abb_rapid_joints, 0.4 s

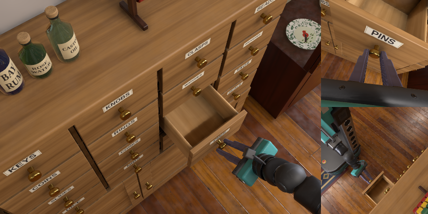R joints -91 68 25 -3 -23 166, 39 697 796, 0 71 -70, 96 20 21, 27. Torso joints 666. Camera -341 519 1785, 28 37 -89, 79 -61 -1
MoveAbsJ [-91.3,68.4,24.6,-2.6,-23.2,166.4], vmax, fine, tool0;
g_MoveTo 27.0;
Set_torso [665.7];

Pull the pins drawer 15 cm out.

MoveAbsJ [-91.4,68.2,17.6,-2.8,-22.9,166.6], vmax, fine, tool0;
g_MoveTo 54.1;
